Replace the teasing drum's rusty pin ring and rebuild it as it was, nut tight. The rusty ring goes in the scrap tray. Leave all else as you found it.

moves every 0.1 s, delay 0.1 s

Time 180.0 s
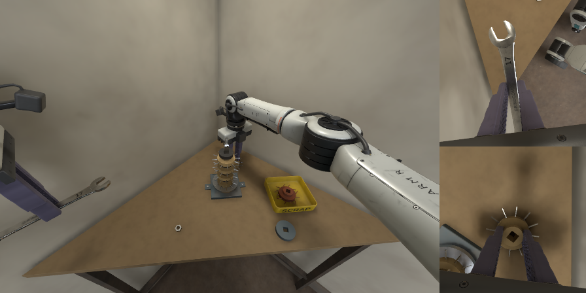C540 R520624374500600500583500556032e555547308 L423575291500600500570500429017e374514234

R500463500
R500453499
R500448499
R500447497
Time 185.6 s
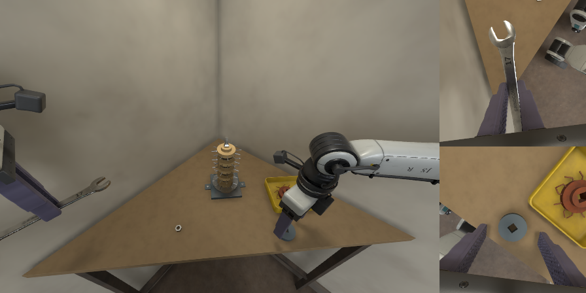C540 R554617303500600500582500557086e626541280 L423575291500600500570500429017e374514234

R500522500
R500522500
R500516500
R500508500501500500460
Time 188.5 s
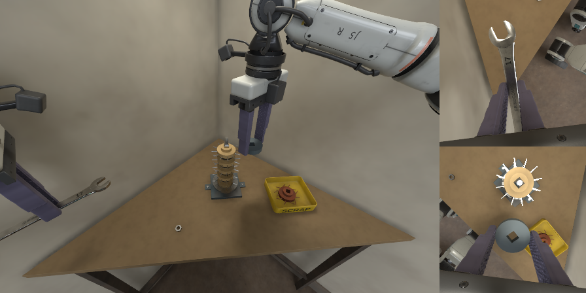C540 R523566332500600499570501571055e589517302 L423575291500600500570500429017e375514234

R473505528502496500500
R481506520
R491504511501499501500
hold
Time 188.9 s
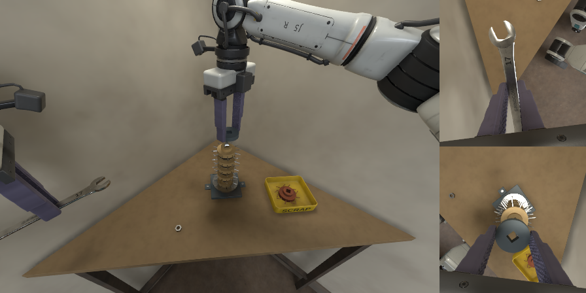C540 R511567343500600499566500575055e573515305 L423575291500600500570500429017e375513234

R500500501
R500500500
R500501500
R500506500
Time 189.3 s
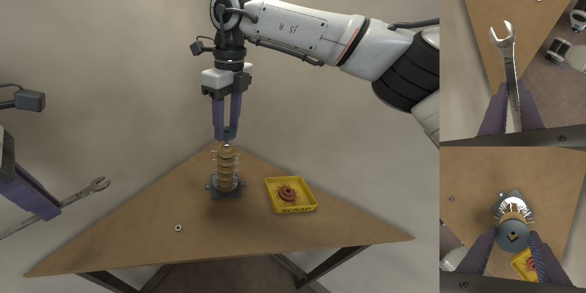C540 R510567344500600500565500576055e572516305 L423575291500600500570500429017e375514234

R501511500
R501515500
R500516500
R500515500
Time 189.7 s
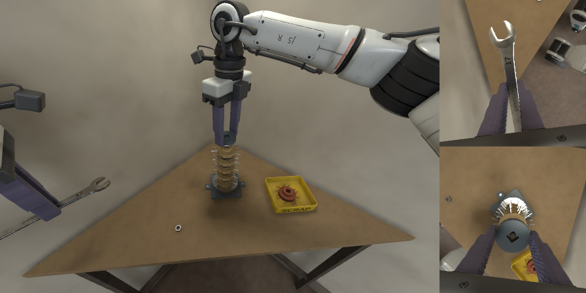C540 R510572344500600500566500576055e573518306 L423575291500600500570500429017e374514234

R500513500
R500509500
R500505500500500500517
hold
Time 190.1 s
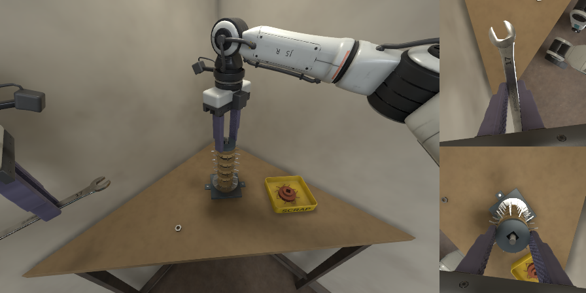C540 R510577344500600500566500576055e574520306 L423575291500600500570500429017e374514234

hold
hold
hold
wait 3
R500490499
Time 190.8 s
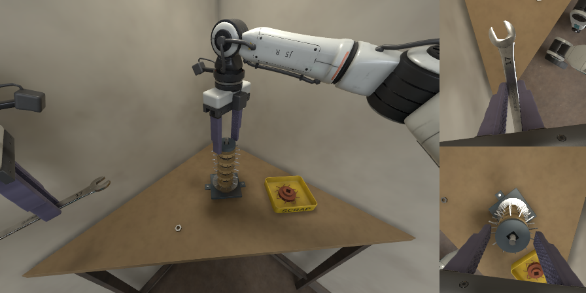C540 R510578345500600500566500575072e574521306 L423575291500600500570500429017e374514234

R503479497
R516476484
R527483471500500499475
R512504465500502500500
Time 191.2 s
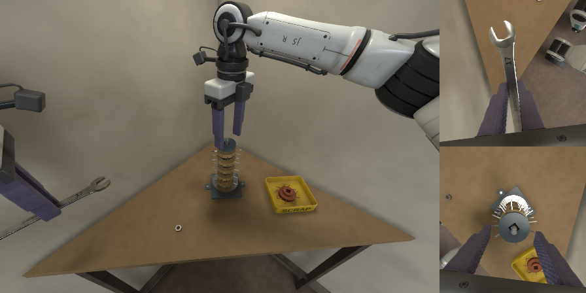C540 R513571341500600500566500576072e578517305 L423575291500600500570500429017e375514234

R487526464499503500500
R469539468499503499500
R461542472499504500500e474512509
R459542474499504500500e469512508
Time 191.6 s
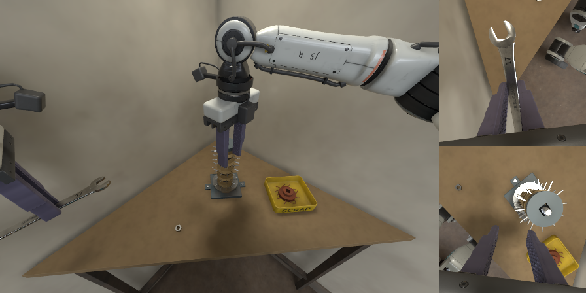C540 R510579327501600501568499573047e581520305 L423575291500600500570500429017e374514234

R458542475500504500500
R458543475500504501500
R459542475500503501500
R460540476500503501500
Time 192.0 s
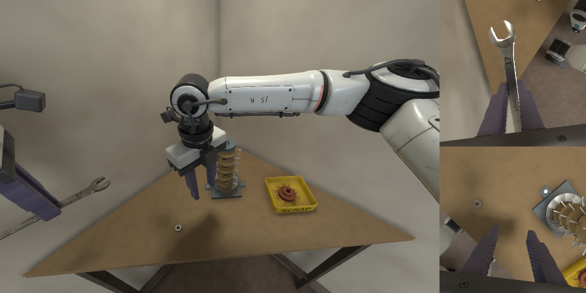C540 R492598316501600500573499569047e566526308 L423575291500600500570500429017e375513234

R463537478500503501500
R472529483500503501500
R481519489
R491509495
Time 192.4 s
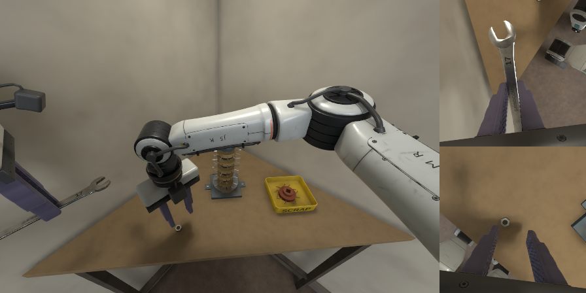C540 R476614306501600500576500565047e550535308 L423575291500600500570500429017e375513234

hold
R500500500
hold
R500501500500500500486
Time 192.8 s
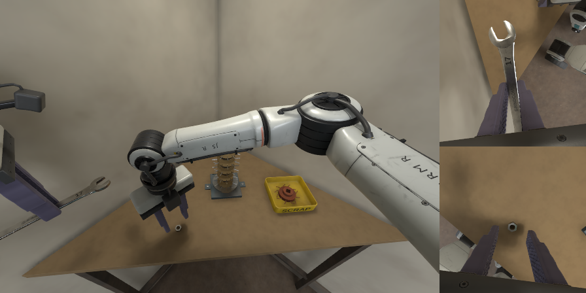C540 R474616305500600500576500565047e548536307 L423575291500600500570500429017e374514234

R500508500
R500517500
R500522500
R500522500
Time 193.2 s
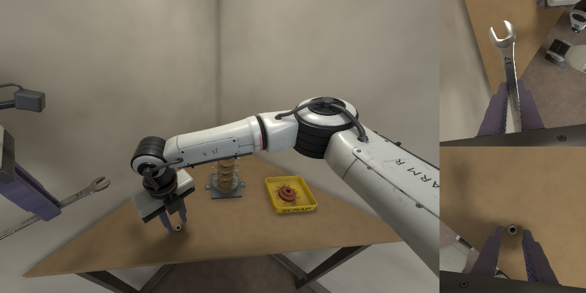C540 R474621305500600500576500565033e547538307 L423575291500600500570500429017e374514234

R500516500
R500508500500500500467
R500503500
hold
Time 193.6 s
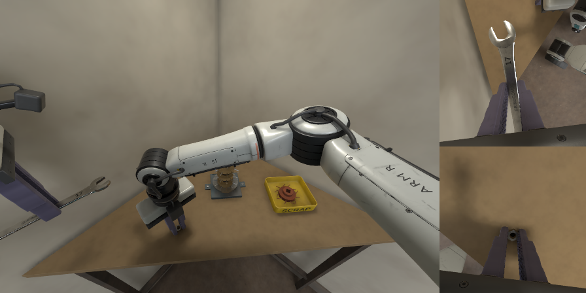C540 R474627305500600500576500565016e546542307 L423575291500600500570500429017e374514234

hold
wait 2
R500489500
R500476500
R500460500
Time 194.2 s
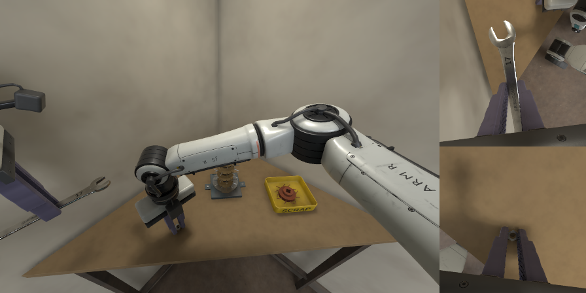C540 R473624305500600500576500565016e547541307 L423575291500600500570500429017e375514234

R501449500500499500500
R503443502500494500500
R505443506500485500500
R511450512500469499500
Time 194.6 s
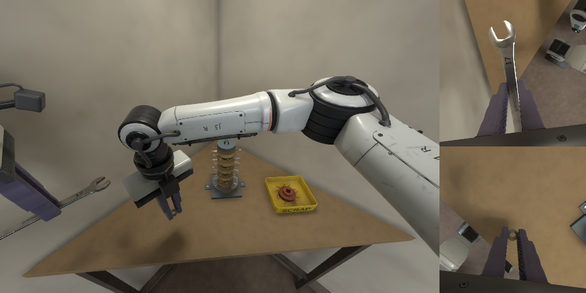C540 R474601306499600500571500570016e549530307 L423575291500600500570500429017e375514234

R516458517500455499500
R519466520499448500500
R519472521500446500500
R519474521500446499500
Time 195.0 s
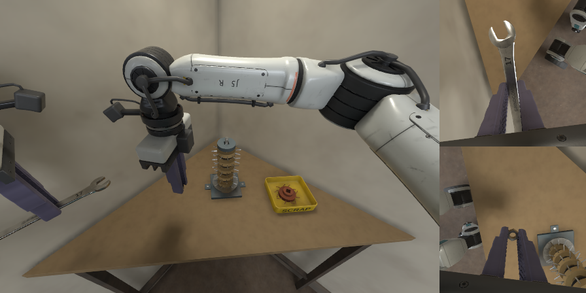C540 R481584313499600500511500599016e555523307 L423575291500600500570500429017e374514234

R519474521500446499500
R519474521500446500500
R519475521501446500500e511485497
R520477521501446499500e511483496
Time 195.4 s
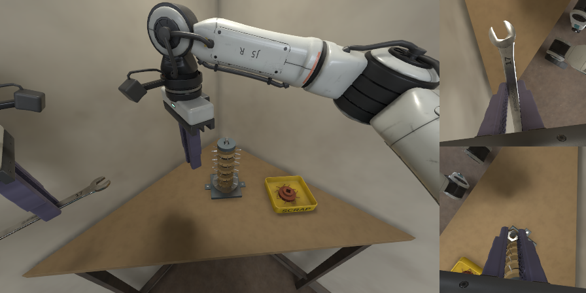C540 R489573321500600500443500582016e561521307 L423575291500600500570500429017e375514234

R520481522500446499500e510490497
R521489524500445500500e511501500
R523496526500445500500
R525502527500446500500
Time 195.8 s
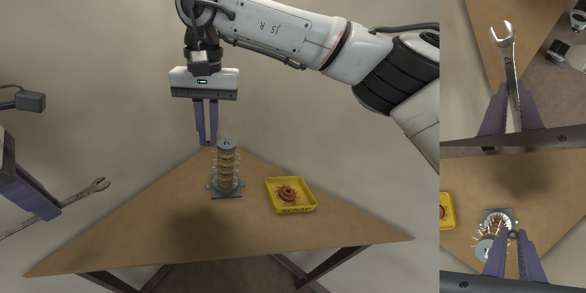C540 R499565332499600500400499504016e566517306 L423575291500600500570500429017e374514234

R524506527500448500500
R521506523501456499500e510498499
R515504516501467499500e507495498
R508501509501482500500e504497499
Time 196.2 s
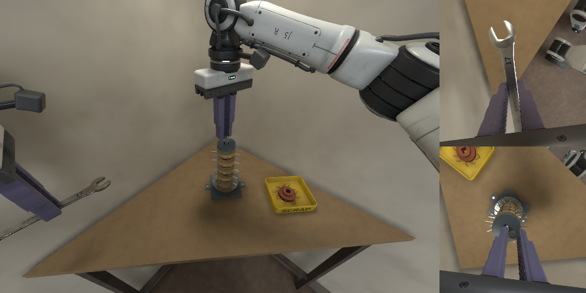C540 R509567343500600500422500438016e571520306 L423575291500600500570500429017e374514234

hold
hold
hold
hold
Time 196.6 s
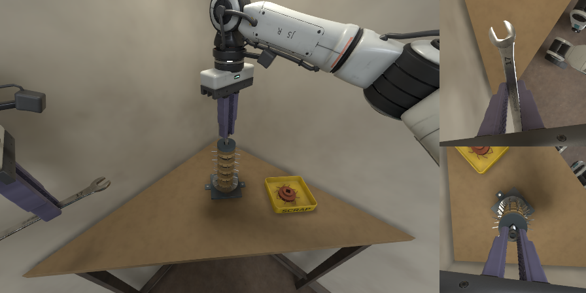C540 R510568345500600500428500431016e572519306 L423575291500600500570500429017e374514234

R500504499
R500509499
R500510500
R500509501
